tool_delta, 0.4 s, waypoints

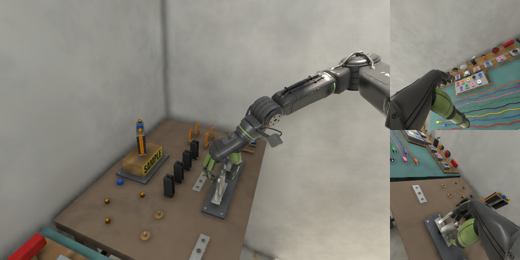R 91 450 484, -1 100 -6, -99 -2 -14, 35, tips 15 22 124, 24 72 125, 6 72 126, -10 39 63, -22 39 57. L -136 165 -165, 0 100 0, 99 0 -14, 96, tips 15 12 123, 21 -106 124, 4 -106 125, -13 -107 122, -28 -104 102. Base. Camera 547, 2 52 85, 100 -3 0

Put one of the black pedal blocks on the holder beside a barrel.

R500500492t500500500i500500500m500500500r500500503l500501502 L500500500 B500500500
